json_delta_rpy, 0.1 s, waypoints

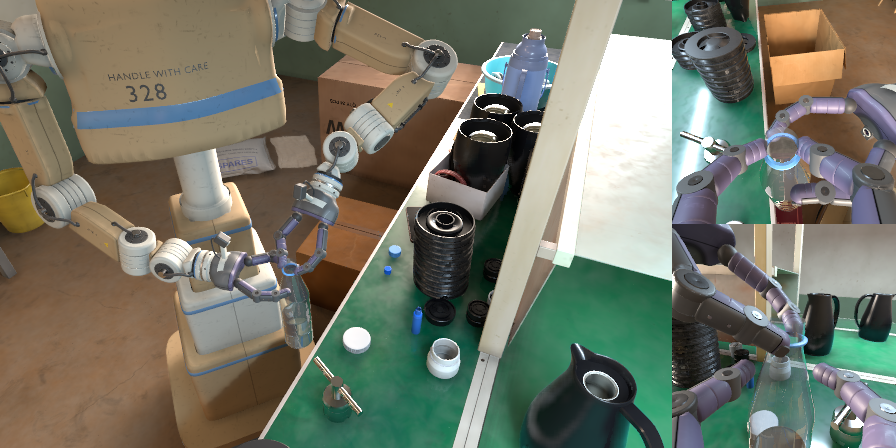R 398 96 210, 55 84 -5, 84 -55 0, 48, tips 0 -32 146, 0 32 147. L 399 104 246, 46 -63 -62, -81 -58 0, 20, tips 0 17 146, 0 -19 146. Camera 1020 -46 861, -72 28 -63, 38 93 -2

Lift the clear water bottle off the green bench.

{"right": {"position": {"x": -0.2, "y": 0.0, "z": -0.2}, "grip": 0.34, "thumb": {"thumb_x": 0.0, "thumb_y": 3.1, "thumb_z": 0.0}, "index": {"index_x": 0.0, "index_y": -3.2, "index_z": 0.0}}, "left": {"position": {"x": -2.1, "y": -0.7, "z": -0.4}, "rotation": {"roll": 0.0, "pitch": 0.1, "yaw": 0.0}, "grip": 0.04, "thumb": {"thumb_x": 0.0, "thumb_y": -19.7, "thumb_z": -8.5}, "index": {"index_x": 0.0, "index_y": 30.8, "index_z": -14.5}}}
